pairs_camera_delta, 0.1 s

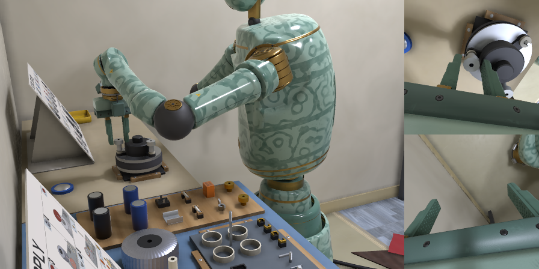R 249 -75 1981, 5 94 33, 0 33 -94, 110. L -235 12 1229, 3 95 32, 92 -16 36, 33. Base. Camera 1328, -3 -95 -32

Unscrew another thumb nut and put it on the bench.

R: position x=+0 y=+0 z=+0 | L: position x=+0 y=+0 z=+0 rotation rx=-0.1 ry=+0.4 rz=+0.1 | base forward=+0 left=+0 turn_left=+0.0
